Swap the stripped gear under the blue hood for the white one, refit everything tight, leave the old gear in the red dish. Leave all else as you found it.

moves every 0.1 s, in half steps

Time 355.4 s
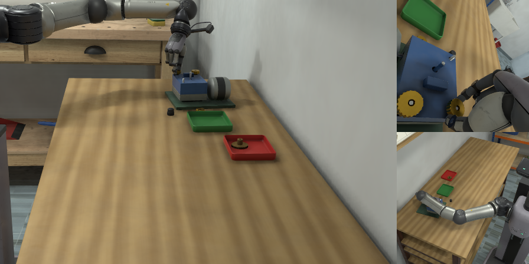C520 R487615710501600500460501408010t511525604i513556605m505538553r491536547e419574734

hold
hold
hold
R499498498500494500500t501506499i500494499
R499498498500482500500t499500500i500500501
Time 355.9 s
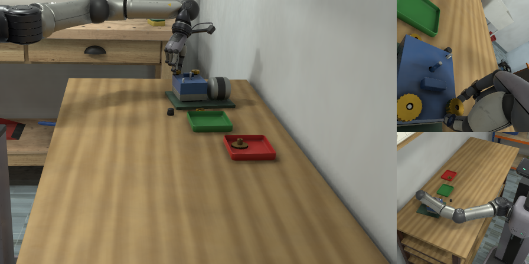C520 R486615710501600500457500410011t513524604i513556605m505538553r491537546e420573734

R498498499500444500500t500499500i500502500
R498498499500406500500t501498500i501503500e422500545
R498498501500376500500t501498500
R496496499498366499500i500502500e402474541
R496496499498364499500t499497500i499500500m500499503r500499503
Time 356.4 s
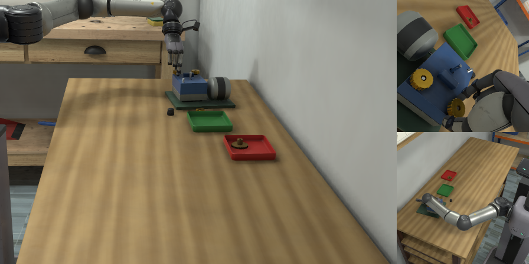C520 R487615710500600502523501403015t514521605i514560605m505538553r491537546e405571742

R497498497499366498500m500499504e431420508
R499498498499372498500t499498500i499500500m500499506r500499504
R499496498499380498500i500501500m500500505r500499504
R499498498499392498500t500499500m500500502r500499504e522334415
R497498495499404498500m500500502r501499504
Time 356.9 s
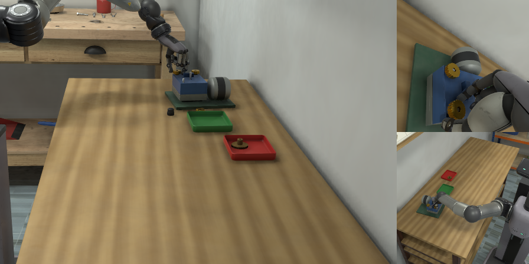C520 R487615711499600502593501462017t513519605i513561605m505537559r491535552e397545736

R497498495499412498500m500500502
R497498497498414499500e572376315
R498498499498412499500m500500502r500500501e571418319
R498498501498410499500e556464371
R499498502498402499500e546498439
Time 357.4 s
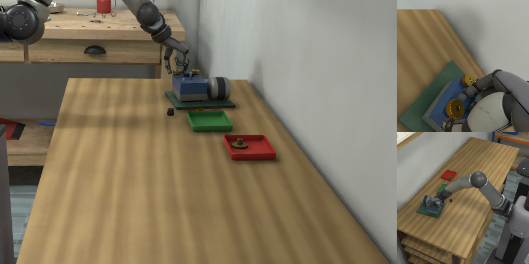C520 R486615710499600501596501528018t513518605i513561605m505536562r492534555e410521701

R499498502499386498500e544528501
R499498502501374498500e552550535
R498498501501366498500e564562532
R496498499500364500500e570562504
R497498497500364500500e573566495
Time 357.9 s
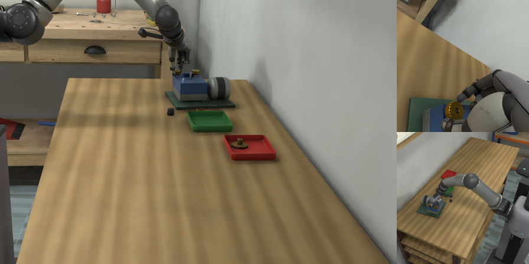C520 R487615711500600500535500594018t513518605i513561605m505536562r492534555e422530703

R497498497499366502500
R496500499499366502500e565570484
R496500501499366502500
R496500499500366500500
R498498499500388500500
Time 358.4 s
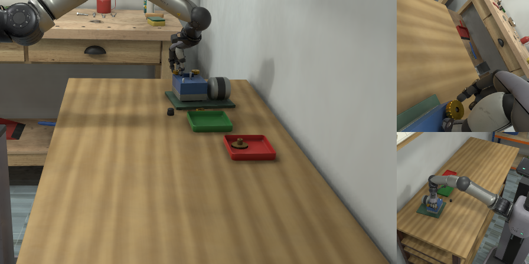C520 R486615710500600499437501578018t513519605i513561605m505536562r492534555e435544699

R498496499500430500500
R500498500t498498500
Rt498497500
hold
hold
Rt500504500i500495500
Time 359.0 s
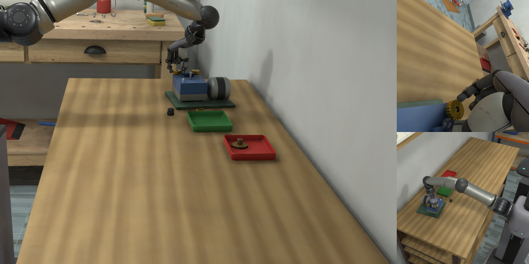C520 R487615710500600499417500555018t512518604i513561605m505536562r492534555e438549698

R498498501500502500500
R498498501500508500500t501505500i500494500
R498498501500516500500t501504500i500496500
R498498501500536500500t501502499i500497499
R498498499500558500500t501507498i501492497m500500498r500500499
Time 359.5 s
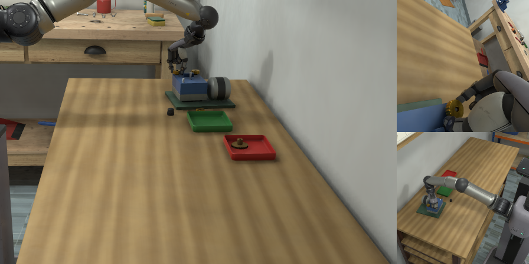C520 R487615710500600499422500563012t512522605i513556606m505536562r492534555e437547698

R498498499501590498500t501512497i501488496m500500497r500500497
R498498499501618498500t501512497e457442510
R496496499500634500500t501512497m500500497
R498496499502640501500i502489497m500500497r500500498
R498496499500640500500t502512497r500500498e430446539
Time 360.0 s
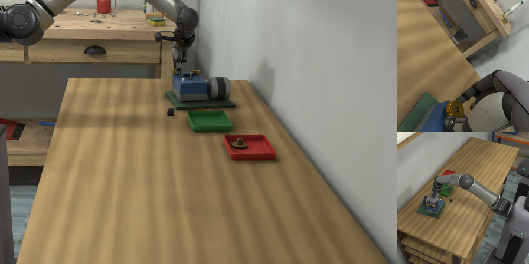C520 R487615710500600500496500600011t511522604i513554605m505536558r492534552e428535701

R498498499500640500500m500500497r500500498
R496498499500640500500e419470568
R496498501500640500500t503512497m500500498r500500498
R496498499498634499500
R496498501498628499500m500501498r500501498
